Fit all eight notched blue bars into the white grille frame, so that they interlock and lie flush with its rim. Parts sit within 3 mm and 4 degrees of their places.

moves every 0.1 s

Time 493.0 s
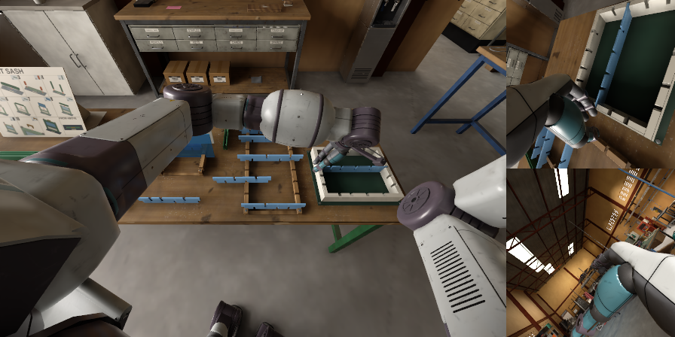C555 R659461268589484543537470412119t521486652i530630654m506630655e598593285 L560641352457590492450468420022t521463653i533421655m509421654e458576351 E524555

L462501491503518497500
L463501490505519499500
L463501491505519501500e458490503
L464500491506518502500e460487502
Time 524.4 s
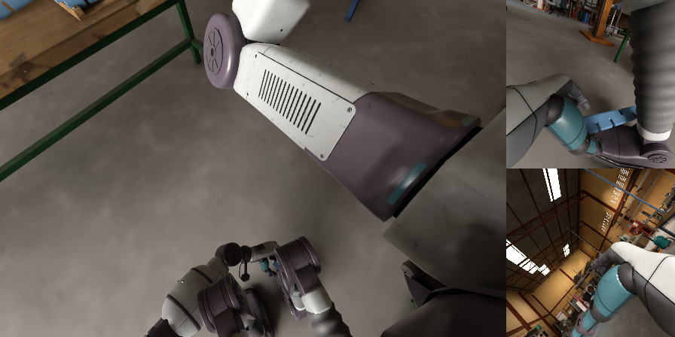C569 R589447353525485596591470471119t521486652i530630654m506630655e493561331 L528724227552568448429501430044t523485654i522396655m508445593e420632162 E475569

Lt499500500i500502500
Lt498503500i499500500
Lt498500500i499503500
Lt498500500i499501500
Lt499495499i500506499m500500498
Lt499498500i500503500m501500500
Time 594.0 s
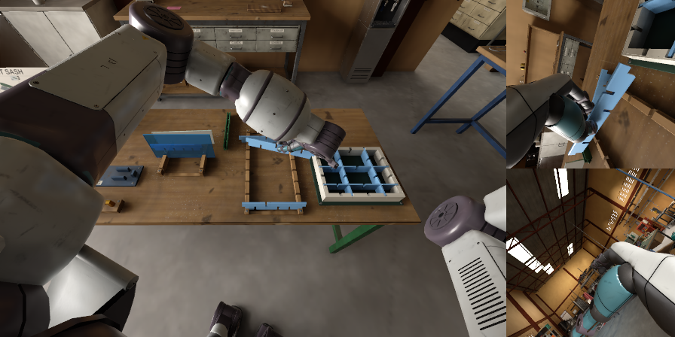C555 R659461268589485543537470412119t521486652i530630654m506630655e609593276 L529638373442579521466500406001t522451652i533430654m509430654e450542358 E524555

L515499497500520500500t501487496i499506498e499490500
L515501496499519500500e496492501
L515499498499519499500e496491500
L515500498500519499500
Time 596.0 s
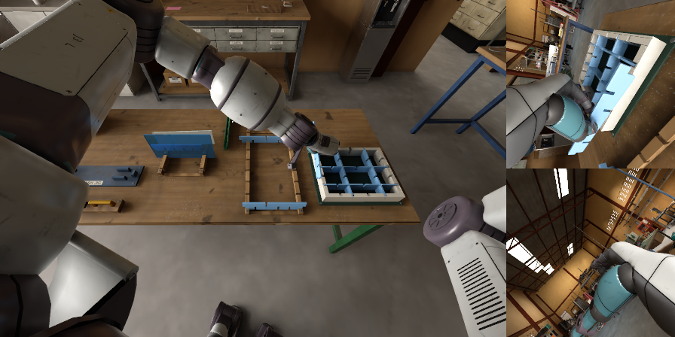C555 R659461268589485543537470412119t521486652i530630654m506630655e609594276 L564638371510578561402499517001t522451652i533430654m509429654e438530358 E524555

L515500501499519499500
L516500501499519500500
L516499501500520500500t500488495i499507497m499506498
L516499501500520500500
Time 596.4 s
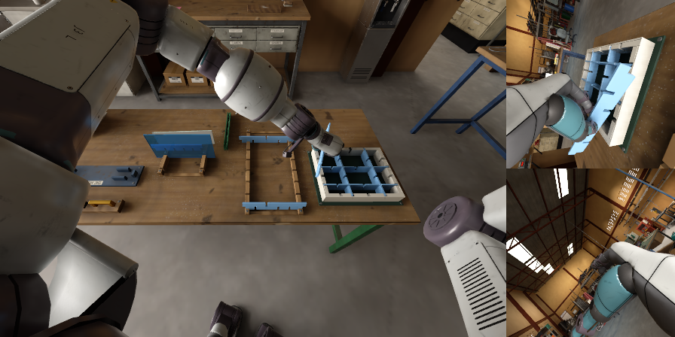C555 R659461268589485543537470412119t521486652i530630654m506630655e609594276 L571638371527578556410500544001t522451652i533430654m509429654e442526358 E524555

L516500500500519500500
L516499501499519500500
L516499501499519500500
L516499501500519500500e520499499
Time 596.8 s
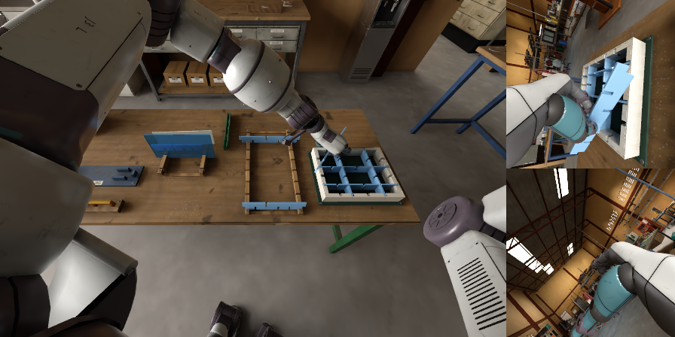C555 R659461268589485543537470412119t521486652i530630654m506630655e609594276 L577638371540579547423500564001t522452652i533431653m508430654e450522358 E524555

L516500500500519500500e520503499
L516500501500519500500e522505499
L517499501500519500500
L517500500500520500500
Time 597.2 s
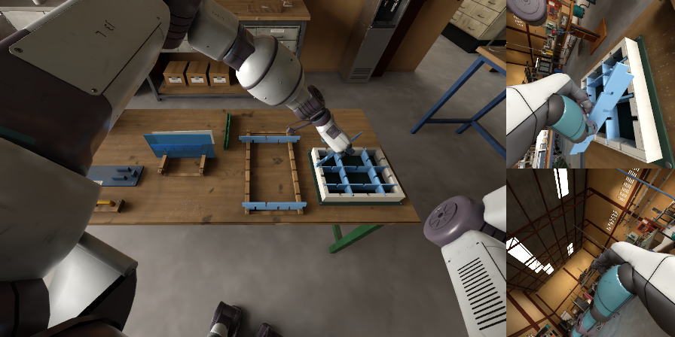C555 R659461268589485543537470412119t521486652i530630654m506630655e609593276 L585638370553578533447500585001t522452652i533431653m508430654e459523357 E524555

L518499501500520500500
L517500501499519500500
L518500500500519500500e525523497
L518500500500519500500e523527496
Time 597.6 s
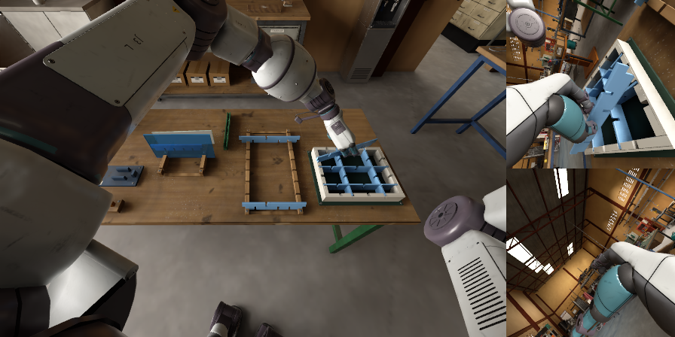C555 R659461268589485543537470412119t521486652i530630654m506630655e609593276 L593638370560578517473500596001t522452652i533431653m508430654e469530356 E524555

L517501501500518500500e525530495
L516504500500517500500e527529493
L512508500500513500500e523527492
L508510500500509500500e518522493
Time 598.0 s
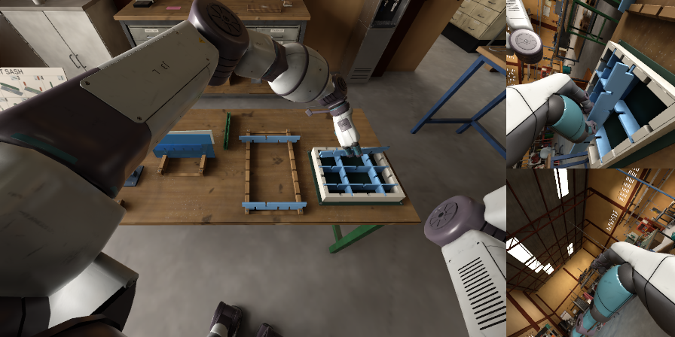C555 R659461268589485543537470412119t521486652i530630654m506630655e609593276 L599639369562578502497501600001t522452652i533431653m508430654e480542353 E524555

L504507500
hold
L500499500501500500500
hold
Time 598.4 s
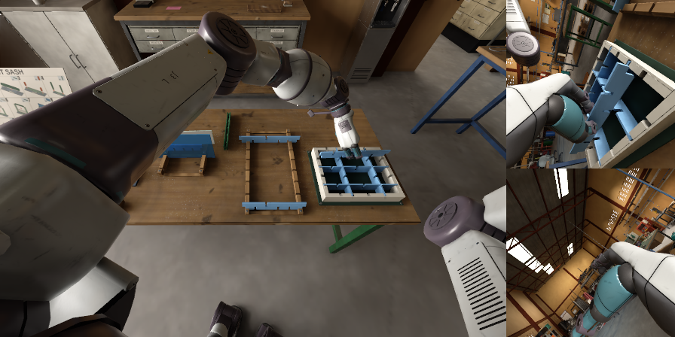C555 R659461268589485543537470412119t521486652i530630654m506630655e609593276 L600641369562578499500500600001t522452652i533431653m508430654e482545352 E524555

L500500500500500500500
L501500501498501500500
L501501502496502500500e505516497
L501502502494502500500
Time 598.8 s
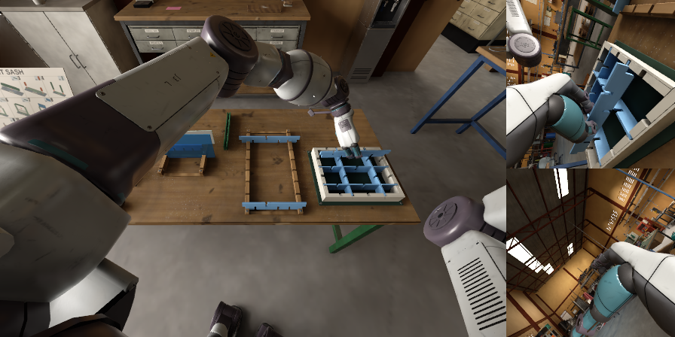C555 R659461268589485543537470412119t521486652i530630654m506630655e609593276 L600641370562578497502503600001t522452652i533431653m508430654e483547352 E524555

L500503503494502500500
L501502502
L500504500
L500505499
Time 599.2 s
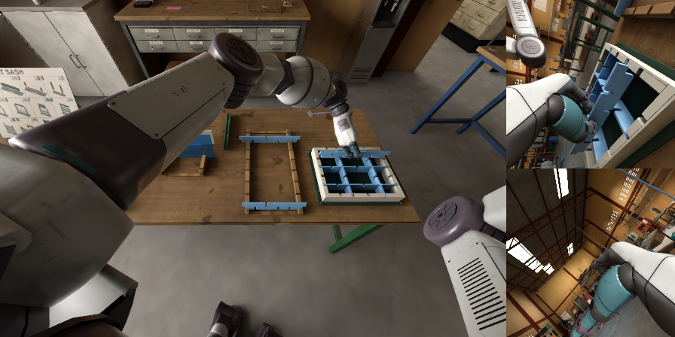C555 R659461268589485543537470412119t521486652i530630654m506630655e609593276 L600643370562578491504508600001t522452652i533431653m508430654e486552350 E524555

L500506500
L500506500
L500506500t499487496
L500505500
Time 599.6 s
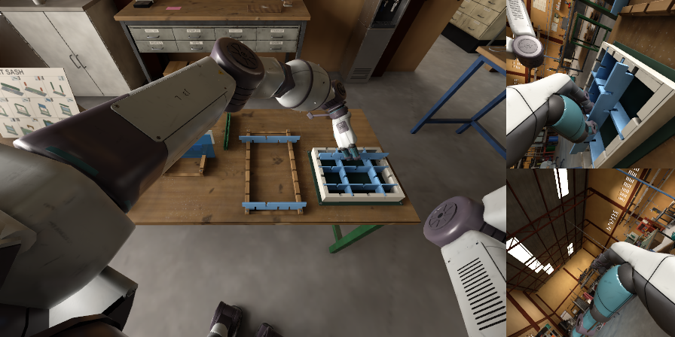C555 R659461268589485543537470412119t521486652i530630654m506630655e609593276 L600646370562578491504508600001t522452652i533431653m508430654e487554349 E524555

L500505500
L499505500
L499506500
L500506500
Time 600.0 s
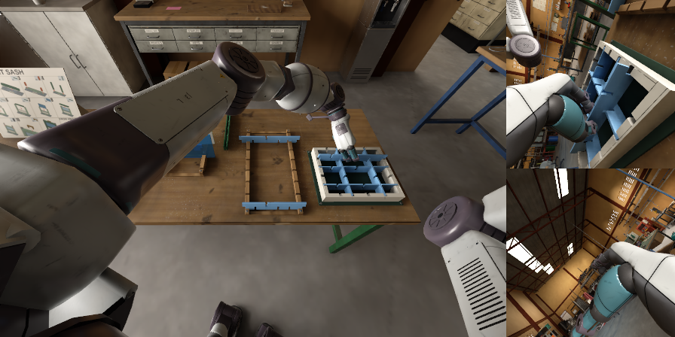C555 R659461268589485543537470412119t521486652i530630654m506630655e609593276 L600648370562578491504508600001t521452652i533431653m508429654e487556349 E524555

L500506500
L500505500
L500505500
L500505500
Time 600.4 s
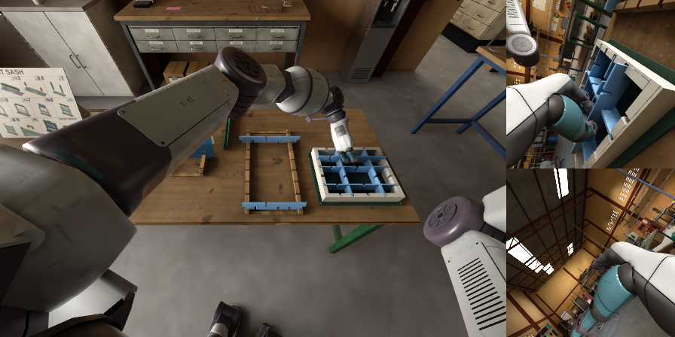C555 R659461268589485543537470412119t521486652i530630654m506630655e609593276 L600650370562578491504508600001t521452652i533430653m508429654e488558348 E524555

L500506500
L500506500
L500505500
L500505500
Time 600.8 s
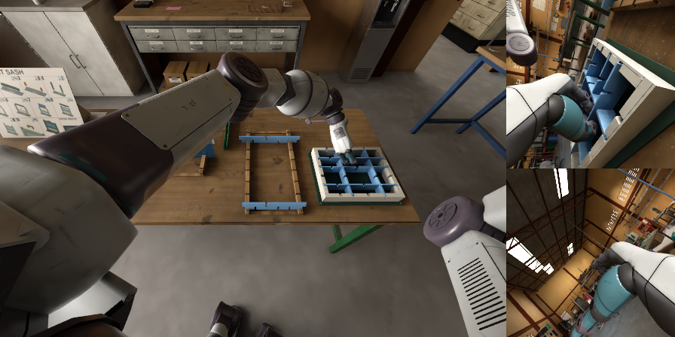C555 R659461268589485543537470412119t521486652i530630654m506630655e609593276 L600653370562578491504508600001t521451652i533430653m508429654e489560347 E524555

hold
hold
L500500500
hold
Lt500489496i499505498
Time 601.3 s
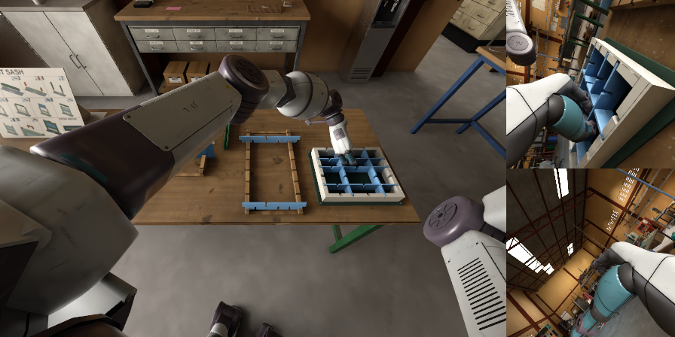C555 R659461268589485543537470412119t521486652i530630654m506630655e609594276 L600654370562578491504508600001t521451652i533430653m508429654e490561347 E524555

Lt500496498i500502499m500502499
L500499500t500501500i500499500m500499500
L500498501
L500497501i500499500m500499500
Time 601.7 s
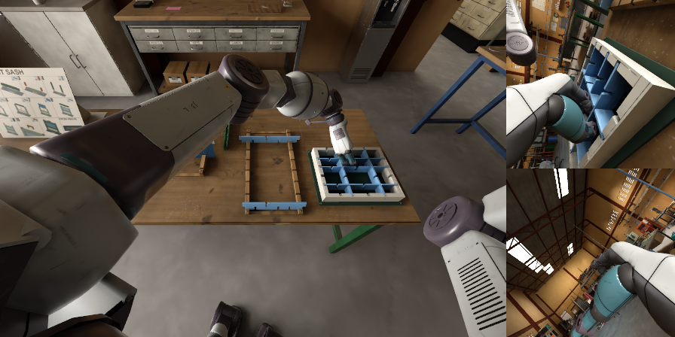C555 R659461268589485543537470412119t521486652i530630654m506630655e609593276 L600654370562578491504508600004t521453653i534429654m508428654e490561347 E524555

L500490500t500501500i500499500m500499500
L499482500t500502500i500498500m500498500
L493473496t500508500i500494500m500494500
L484469490t500509501i500493501m500494500
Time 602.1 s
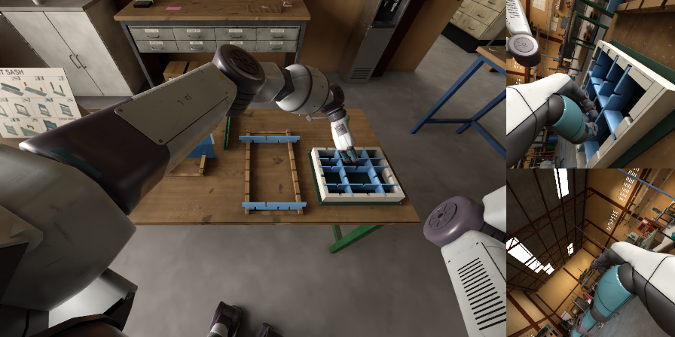C555 R659461268589485543537470412119t521486652i530630654m506630655e609594276 L600647370562578491504508600010t521456653i534426654m508426654e486555350 E524555

L470475483501500499500
L459485476501500498500
L452494471500499498500
L451498471500500498500
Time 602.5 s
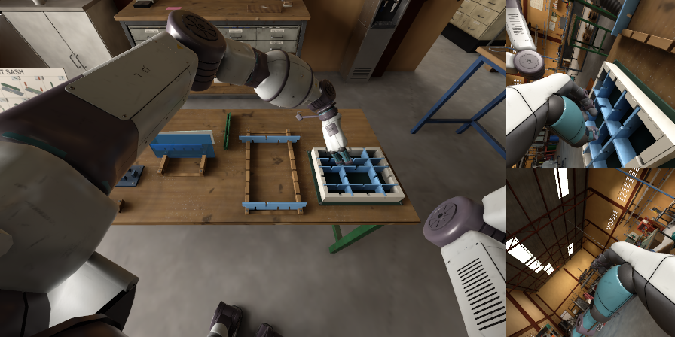C555 R659461268589484543537470412119t521486652i530630654m506630655e609594276 L585640361564577494503506600021t521463654i534421655m509421654e463544357 E524555

L450500470500500498500e444486507
L451500470500500498500
L451500470500500498500
L451501471501500498500
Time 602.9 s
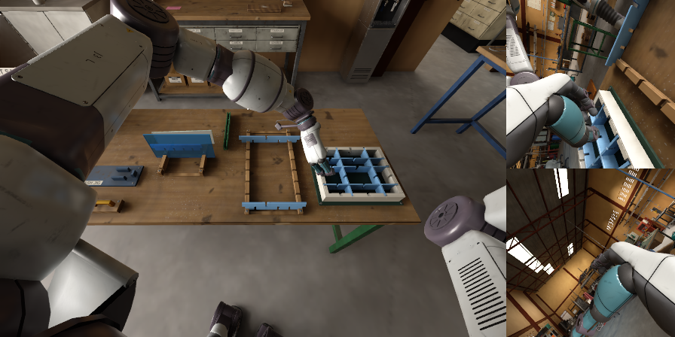C555 R659461267589485543537470412119t521486652i530630654m506630655e609593276 L565639349566575496502504600021t521463654i534421655m509421654e440538359 E524555

L451501470
L451500470500501498500
L451500470500501498500e451493491
L451501471501500498500e453493489
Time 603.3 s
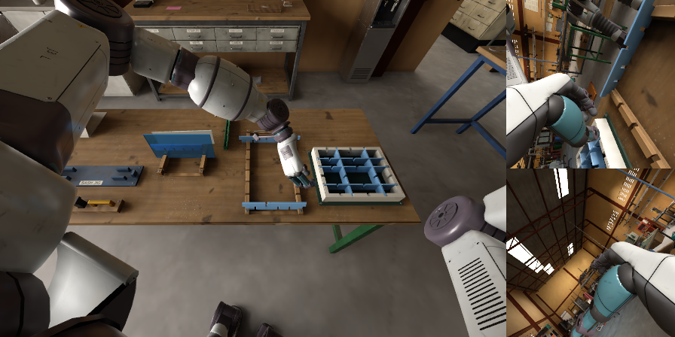C555 R659461267589485543537470412119t521486652i530630654m506630655e609593276 L548639338568573497502502600021t521463654i534421655m509421654e419536356 E524555

L452500471e452494487
L452501470500500499500
L454502471500500498500e448507481
L457503473501500498500e449511478
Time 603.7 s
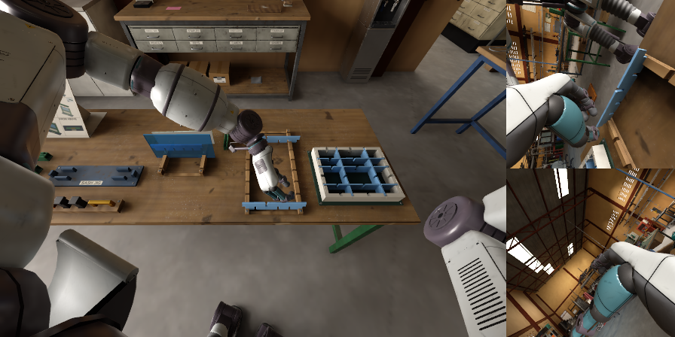C555 R659461268589485543537470412119t521486652i530630654m506630655e609593276 L528639327570572499501501600021t521463654i534421655m509421654e398535349 E524555

L465507478e458516480
L476508486
L487509492500500500500
hold
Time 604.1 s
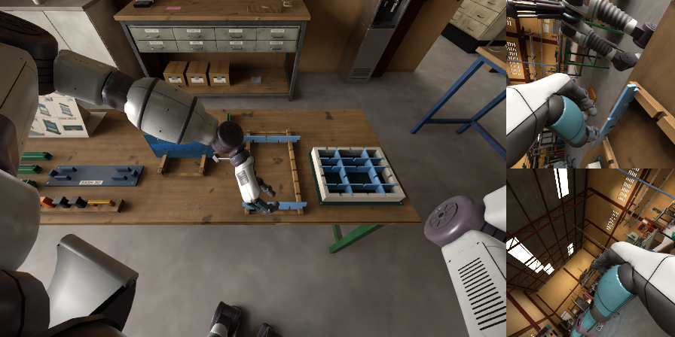C555 R659460267589484543537470412119t521486652i530630654m506630655e609593276 L515642318571570500500499600021t521463654i534421655m509421654e386540343 E524555

hold
hold
L499508502t500497500i500501500m501501500
L499517503t500494500i500504500m501504500
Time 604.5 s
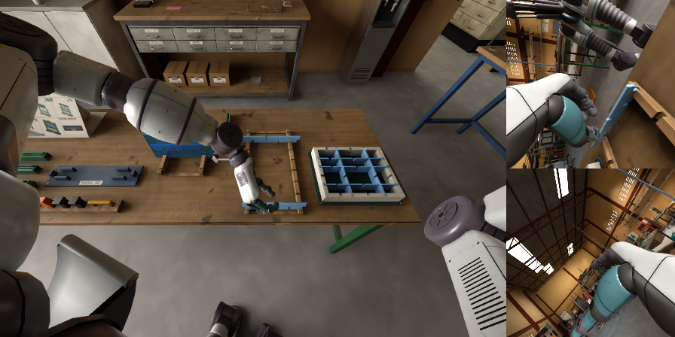C555 R659461267589485543537470412119t521486652i530630654m506630655e609593276 L515643319571570500500499600021t521462654i534421655m509421654e386540343 E524555

L500524502t500493500i500505500m500505500
L501525501t500494500i500505500m500505500
L500519499t500495500i500505500m500505500
L499511497t500495500i500505500m500505500
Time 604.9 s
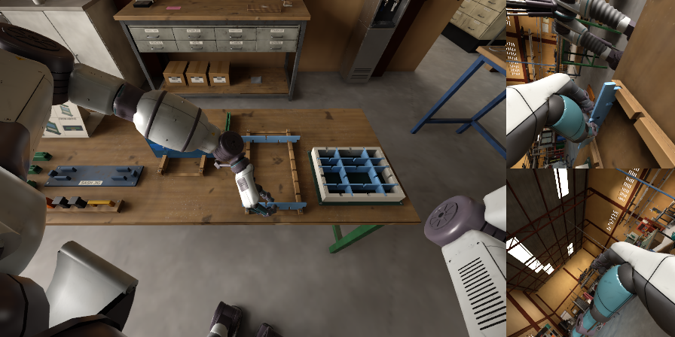C555 R659461267589485543537470412119t521486652i530630654m506630655e609593276 L515653319571570500500500600007t521455654i534427655m509427655e388546344 E524555

L499504497t500495500i500505500m500505500
L499502497t500499500i500500499m500505500
Lt501495498i499502499m500502499
Lt502488496i499504498m499504497
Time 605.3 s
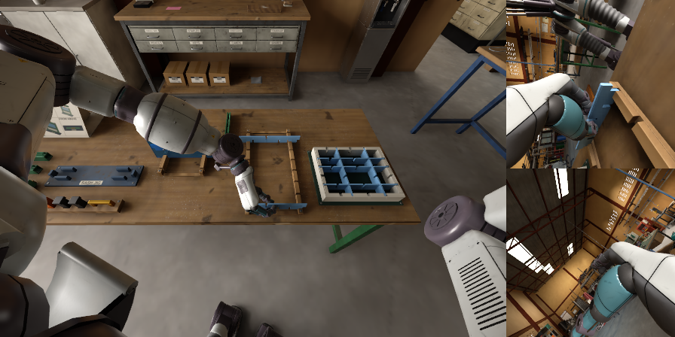C555 R659461267589485543537470412119t521486652i530630654m506630655e609593276 L515654318571570500500499600004t521454654i534429654m509431655e388547344 E524555

Lt502482494i499508498m499506496
Lt502482494m499508496
L500500499
L500498499
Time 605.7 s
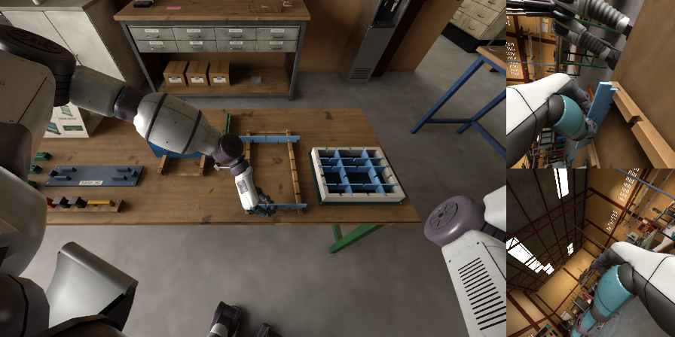C555 R659461267589485543537470412119t521486652i530630654m506630655e609593276 L514654318571570500500499600001t521452653i534431654m509430654e388547344 E524555

L500490500
L501480500
L502471501500499500500
L505467501500497500500
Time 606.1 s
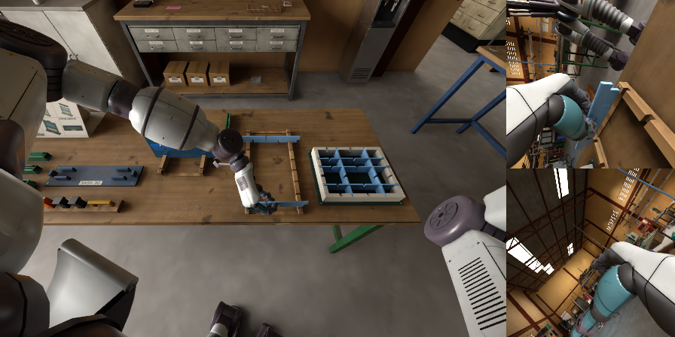C555 R659461267589485543537470412119t521486652i530630654m506630655e609593276 L515647318571570501500499600001t521452653i534431655m509430654e386543343 E524555

L514471506500491500500e498482500
L522480510499485500500e504486503
L527489512499481499500
L528496512500481499500
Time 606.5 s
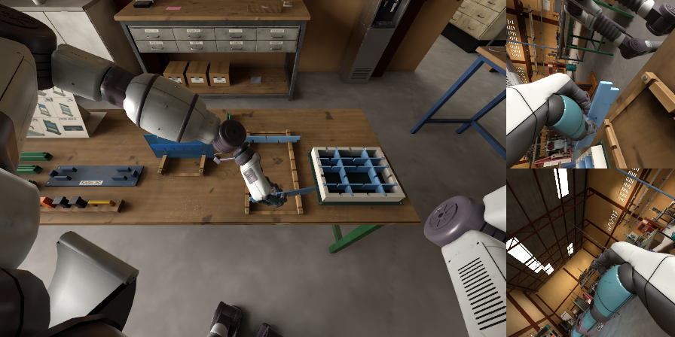C555 R659461268589485543537470412119t521486652i530630654m506630655e609593276 L522638322570571513481500598001t521452653i534431655m509430654e388537344 E524555

L527500512500481500500
L527499512500481500500t503484494i498508497
L528499512501480499500
L529500512501480499500
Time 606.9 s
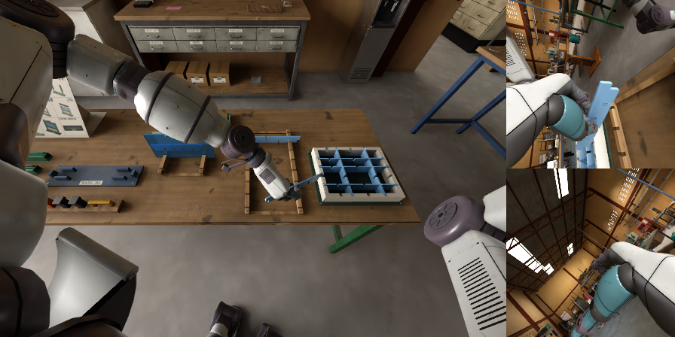C555 R659461268589485543537470412119t521486652i530630654m506630655e609593276 L534638328563571531456500590001t521452653i534431654m509430654e398532349 E524555

L529500512501480499500
L529500512500481500500
L528500512500481500500
L529500513501481500500e545492510
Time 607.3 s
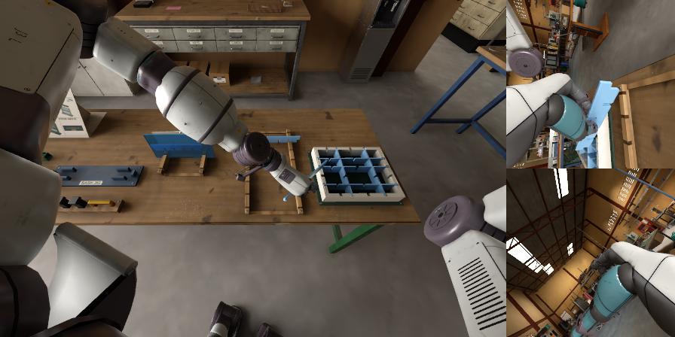C555 R659461268589485543537470412119t521486652i530630654m506630655e609593276 L545638334553571547433500574001t521452653i534431654m509430654e416525355 E524555

L530500512501480500500e539504508
L530500512501480500500e534515506
L530500512501481499500e528522505
L530501513501481499500e531523504
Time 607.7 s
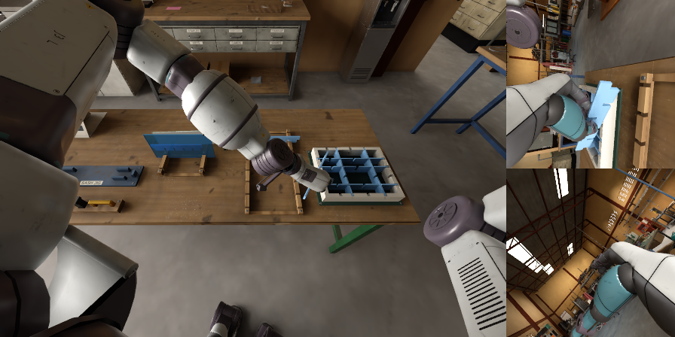C555 R659461268589485543537470412119t521486652i530630654m506630655e609593276 L557638339538570560415500553001t521452653i534431654m509430654e430529358 E524555

L531501513501481500500
L531500513501481500500
L532499513501481499500
L532500513501481499500e544512499
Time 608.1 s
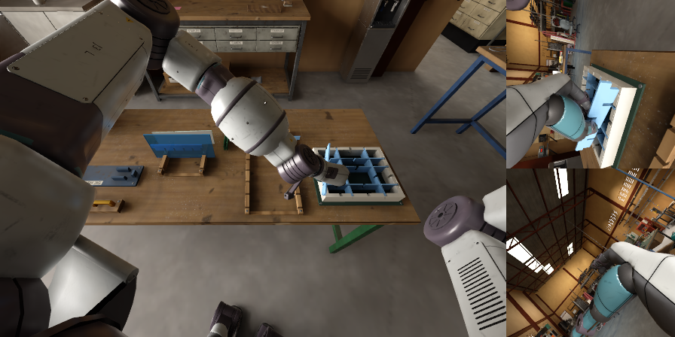C555 R659461268589485543537470412119t521486652i530630654m506630655e609593276 L568638345520570568404500528001t521452653i534431654m509430654e446534359 E524555

L531502513501481500500e546510497
L528504512501483500500e544512495
L522508509501486500500e532515496
L515510506500491500500e523515496
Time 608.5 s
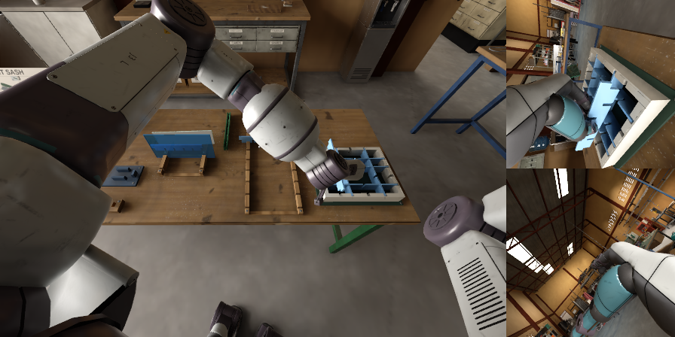C555 R659461268589485543537470412119t521486652i530630654m506630655e609593276 L579640350503570571400500505001t521452653i534431654m509430654e463539357 E524555

L508507503500495499500e512509498
Le505503499
L500500500
hold
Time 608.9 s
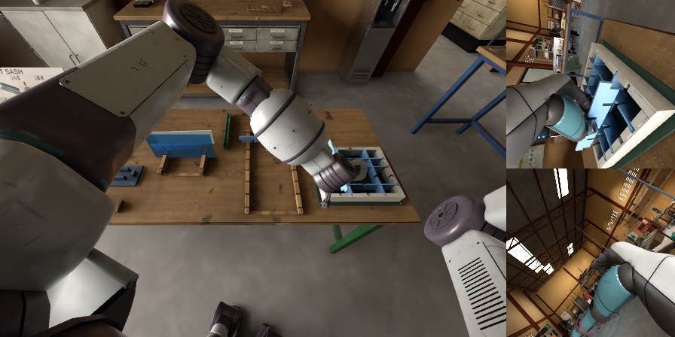C555 R659461267589485543537470412119t521486652i530630654m506630655e609593276 L581641351501570571400501500001t521452653i534431654m509430654e466541357 E524555

hold
L499501500500501499500
L499502500499502498500
L498502500499503497500
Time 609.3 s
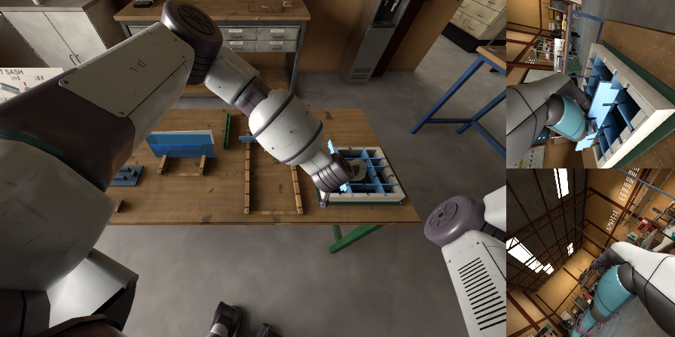C555 R659461268589485543537470412119t521486652i530630654m506630655e609593276 L580642351503571571400502502001t521452653i534431654m509430654e464542357 E524555

L498502500499502497500
L499504500
L500505500
L500506500500501500500
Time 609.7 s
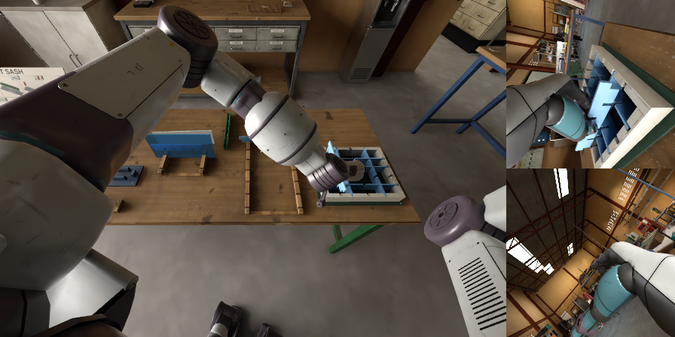C555 R659461267589485543537470412119t521486652i530630654m506630655e609593276 L580643351506571570400505503001t521452653i534431654m509430654e462544357 E524555

L500506500
L499506500
L500505500
L500505500
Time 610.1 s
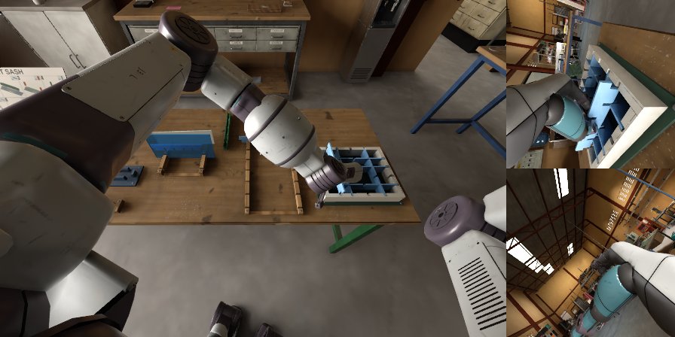C555 R659461268589485543537470412119t521486652i530630654m506630655e609593276 L580646351506571570400505504001t521452653i534431654m509430654e462546357 E524555

L500506500
L500506499
L500506500
L500505500e503501499
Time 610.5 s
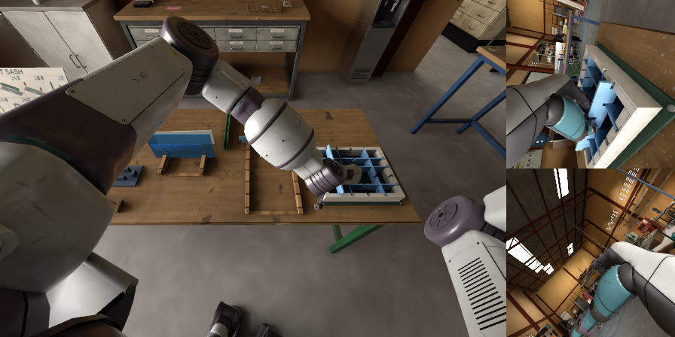C555 R659461267589485543537470412119t521486652i530630654m506630655e609593276 L580648351506571570400505504001t521452653i534431654m509430654e462548357 E524555

L500505500
L500505500
L500507499
L500506500t503485495i498509496
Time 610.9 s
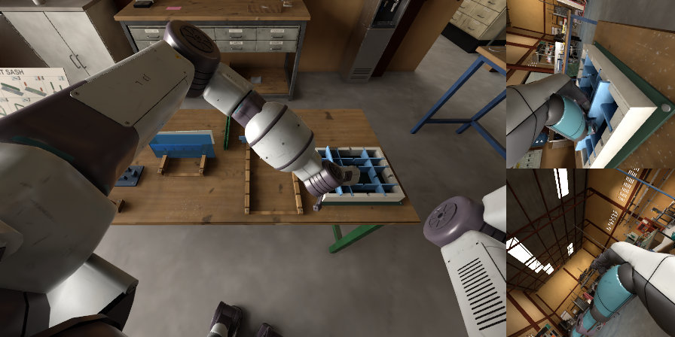C555 R659461268589485543537470412119t521486652i530630654m506630655e609594276 L580651351506571570400505504001t521452653i534431654m509430654e463549357 E524555

L500506500
L500506500
L500506499
L500505500
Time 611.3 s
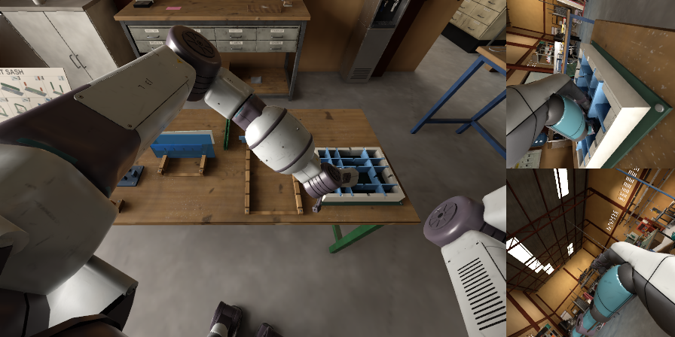C555 R659461268589485543537470412119t521486652i530630654m506630655e609593276 L580654351506571570400505504001t521452653i533431654m509430654e463552356 E524555

L500503500
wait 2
Lt502491497i499505498m500505498
L500499500t500498500i500501500m500501500
Lt500501500i500499500m500499500
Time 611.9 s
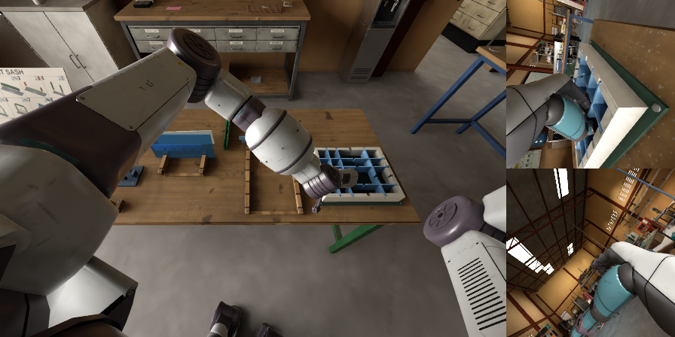C555 R659461268589485543537470412119t521486652i530630654m506630655e609593276 L580654351506571570400505504002t521453653i533430654m509430655e463552356 E524555

L500496500
L500488501t500500499i500499499m500499499e500489502
L499479501t500501500i500499500m500499500e498481503
L494470504500503500500t500504500i500496500m500496500e488472505
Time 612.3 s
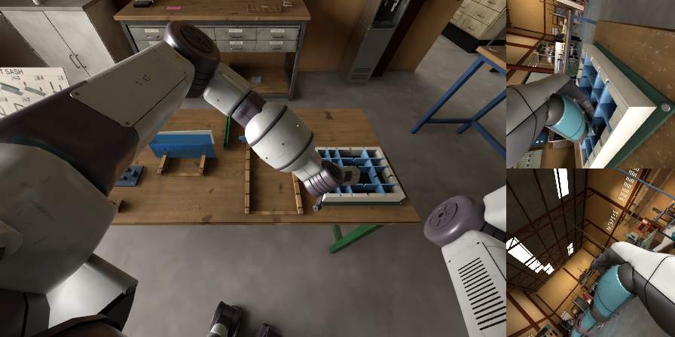C555 R659461268589485543537470412119t521486652i530630654m506630655e609593276 L580650351507571570400505504005t521454653i534429654m509429654e462548357 E524555

L488467508499507501500t500509500i500492500m500493500
L479475516499513501500i500492500m500493500
L473486521498517501500i500495501e450474504
L468496524498520501500i500499501e447479501
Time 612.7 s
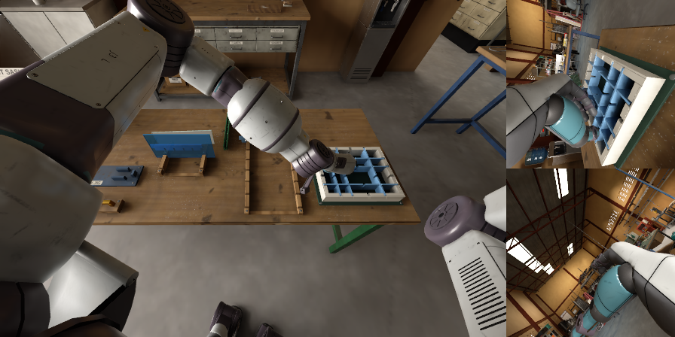C555 R659461267589485543537470412119t521486652i530630654m506630655e609593276 L573640357517572568402504520021t521462653i534421654m509421654e448536359 E524555

L468498525498520501500e448482499
L468501525498520501500t500501500e452488497
L469502524498520501500
L470500525498520501500
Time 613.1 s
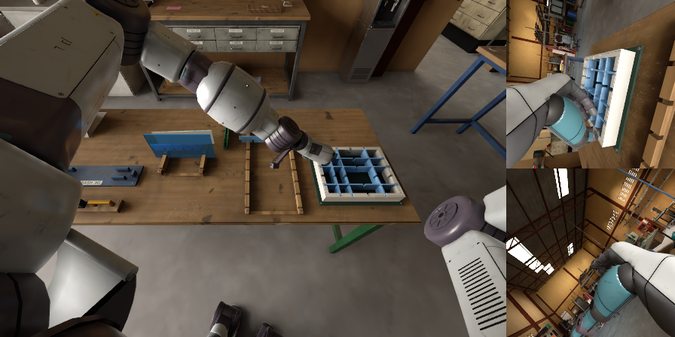C555 R659461267589485543537470412119t521486652i530630654m506630655e609593276 L562639366534573559412503547022t521463653i534421655m509421655e429531358 E524555

L469500525498521502500
L469501525499521502500
L470501526499520502500
L470502525498520502500
